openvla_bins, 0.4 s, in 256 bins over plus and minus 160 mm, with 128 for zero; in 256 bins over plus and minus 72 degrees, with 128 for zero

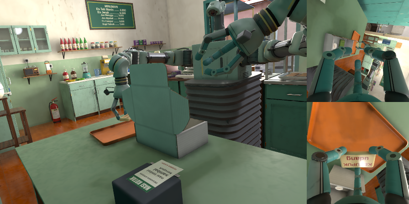R -130 62 999, 11 97 22, 77 -22 60, 66, tips 0 -40 146, 34 19 146, -39 21 146. L 144 -108 573, -72 48 51, -69 -57 -44, 35, tips 0 26 146, 21 -13 146, -21 -13 146. Base. Camera 350, -11 -97 -22

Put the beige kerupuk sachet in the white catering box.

175 109 97 130 147 132 90 128 128 128 127 126 128 127 128 128 117 131 134 149 114 113 64 128 128 128 128 128 128 128 128 128 128 128 128
